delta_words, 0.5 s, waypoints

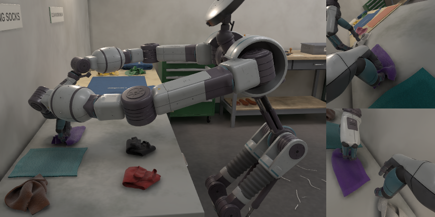R -514 493 1533, 0 100 0, -80 0 -61, 49, tips 21 23 153, 30 93 154, 6 93 154. L -461 568 1327, 1 100 0, -10 0 -99, 8, tips 24 -47 150, 29 -74 153, 6 -77 153. Base. Camera 1394, 0 30 95, 100 -1 0

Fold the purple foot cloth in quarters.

R right 0 open 1t500501500i500500500 L down 1 away 3 close 8t500484495i500514497m501507499 B500500500
